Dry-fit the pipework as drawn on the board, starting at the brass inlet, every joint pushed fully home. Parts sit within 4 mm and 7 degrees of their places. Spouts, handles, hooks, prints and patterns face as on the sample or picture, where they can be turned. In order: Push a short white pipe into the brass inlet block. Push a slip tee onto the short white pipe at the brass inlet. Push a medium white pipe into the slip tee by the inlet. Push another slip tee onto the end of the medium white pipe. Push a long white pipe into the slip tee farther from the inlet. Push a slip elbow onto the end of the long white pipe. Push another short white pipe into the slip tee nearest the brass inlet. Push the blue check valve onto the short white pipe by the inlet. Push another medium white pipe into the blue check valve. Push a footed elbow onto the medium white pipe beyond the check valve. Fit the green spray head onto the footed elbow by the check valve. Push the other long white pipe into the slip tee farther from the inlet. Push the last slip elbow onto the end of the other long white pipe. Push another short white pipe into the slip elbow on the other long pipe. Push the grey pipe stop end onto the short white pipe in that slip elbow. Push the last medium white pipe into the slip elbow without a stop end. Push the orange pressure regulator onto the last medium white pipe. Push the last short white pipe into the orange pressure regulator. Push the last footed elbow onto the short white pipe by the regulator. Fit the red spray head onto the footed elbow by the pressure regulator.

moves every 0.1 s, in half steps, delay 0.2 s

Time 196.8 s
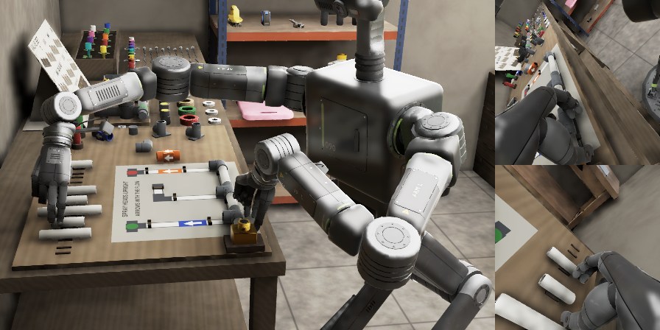C523 R401667577487599498514500401055t515512625i523581625m506581626r490540566l478539559e456614655 L507672580480598497515500401052t515487624i524420626m507420625r490460566l478461559e563645498

R503524499t500511500i500487500m500487500e500508494
R503520499t500510500i500494500m500493499
R503510499499500502500t500504500i500494500m500496499
R504506501t500504500
Rt501514496i499492498m499491497r500500499l500500499
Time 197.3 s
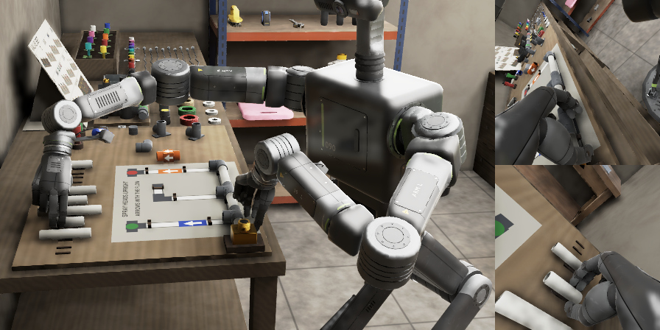C523 R401673577487599498514500401021t515528625i524564626m506563626r490540566l478539559e456616655 L507672580480598497515500401052t515487624i524420626m507420625r490460566l478461559e563645498

Rt502519493i499491496m499489495r500500497l501501498
Rt502515495i499492497m500491497l501500497
Rt502517494i499489497m500489496r500500497l501501497
Rt501518494r500500497
Rt501519494m499488496r500500497l500500498
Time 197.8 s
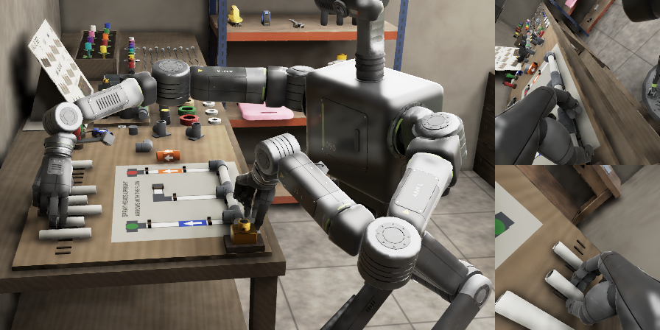C523 R401674577486599498515500401016t515531624i524562625m506561625r490540564l479539557e456616655 L508672580480598497515500401052t515487624i524420626m507420625r490460566l478461559e563645498

R504498501t501521493i498488496m499488495r500500497l500500498
R503492503l500500498
R506484502t501516495i498491497m500491496r500501497l500501498
R520468503t501512496i499493498m500493497l500501498
R542454503t501509498i499495499m500494498r500501498
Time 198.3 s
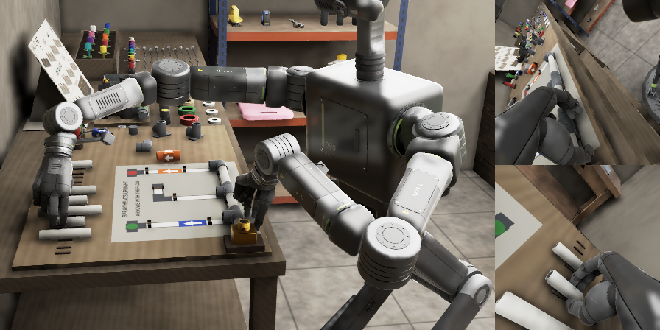C523 R401673577486599498515500401015t515531624i524561625m506561626r490540560l479540554e456616655 L507672580480598497515500401052t515487624i524420626m507420625r490460566l478461559e563645498

R574458506t500508498i499496499m499495498r500501498l500501499
R601472510t500507498i499497499e510460572
R619484512500502500500t500506499m500496499r500501500e514454571
R626490511500502500500i500498499m500497499r500500501l501500501
R628496511t500508498i500497499m500496499r500500502 L503500499
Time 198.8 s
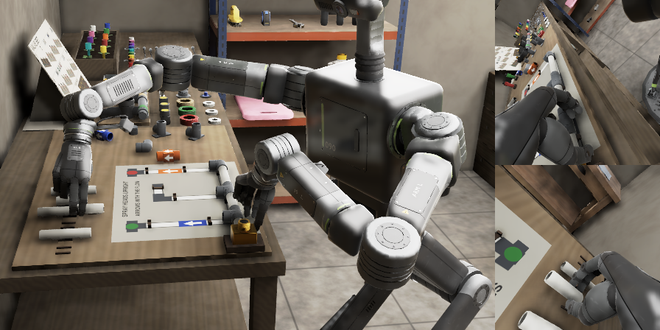C523 R415665578486599498514500401017t515529624i524561626m506561626r490542557l478541552e457609667 L507672580480598497515500401052t515487624i524420626m507420625r490460566l478461559e563645498

R629498510500500500500
R628498511t500507498e517464530
R628500511500500500500m500496498e516462521
R625502513500502500500l500499501
R620506511500502500500t501508498
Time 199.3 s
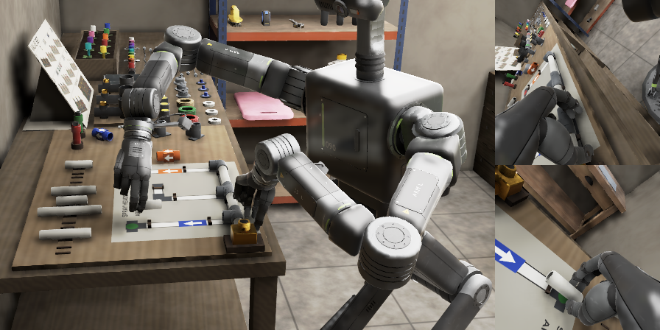C523 R447664581484599498513500401017t515529624i524561625m506561626r490542558l479541553e461599680 L507672580480598497515500401052t515487624i524420626m507420625r490460566l478461559e563645498

R597514508t501511498i499496499m499495498r499501499l500500499
R574520506t501512497i499495499m499494498
R545522504i499494498r500501498
R521516501t500510497i499495498l500501499
R506506500t500508498i499496499m500495498
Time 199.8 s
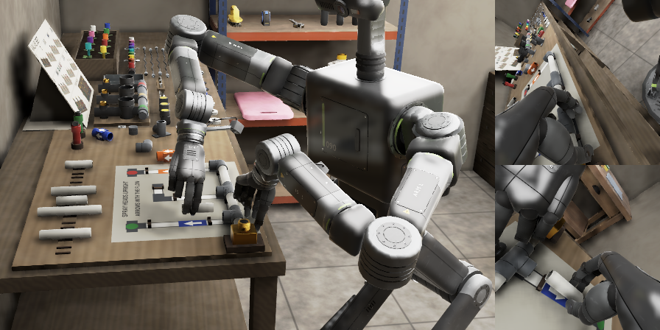C523 R473667584483599498512500401016t515530624i524561626m506561626r490542558l478541552e463594681 L508672580480598497515500401052t515487624i524420626m507420625r490460566l478461559e563645498

Rt500506498i500497499m500496498
Rt500507498i500497499r500500501l501499501
hold
Rt501510498i499496499m500495498
Rt501515496i499494498m500493497
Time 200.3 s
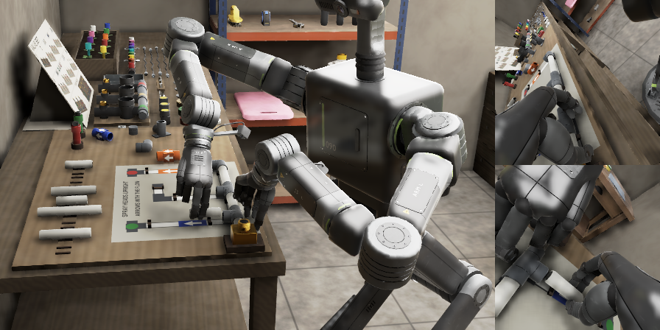C523 R476670584484599498512500401017t515529624i524561625m506560625r490543557l478542552e462595680 L508672580480598497515500401052t515487624i524420626m507420625r490460566l478461559e563645498

Rt501518495i499492498m500492497r499500499l500501499
R500500500t501517496
Rt501515496i499493498r500500498
Rt501512497i498494498m499493497
Rt501509498i499496499m499494498
